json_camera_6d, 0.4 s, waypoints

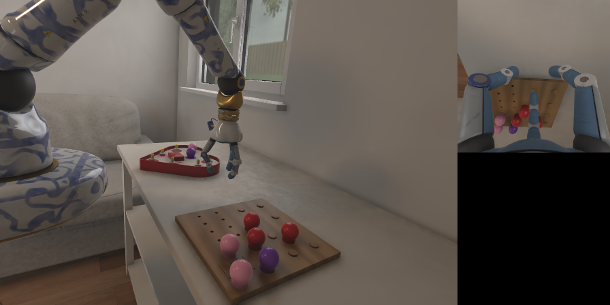R -15 51 739, -9 95 28, 99 6 11, 57, tips 0 -36 146, 32 18 147, -32 18 147. Camera 352, 8 -96 -27
{"arm": {"position": [-0.015, 0.051, 0.739], "rotation": [-0.084, -0.291, 0.953, 0.993, 0.059, 0.106], "gripper": 0.057, "thumb": [0.000, -0.036, 0.146], "index": [0.032, 0.018, 0.147], "middle": [-0.032, 0.018, 0.147]}}

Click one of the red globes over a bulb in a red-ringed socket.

{"arm": {"position": [0.051, 0.101, 0.600], "rotation": [-0.085, -0.286, 0.955, 0.993, 0.053, 0.104], "gripper": 0.057, "thumb": [0.000, -0.036, 0.146], "index": [0.032, 0.019, 0.146], "middle": [-0.032, 0.018, 0.146]}}
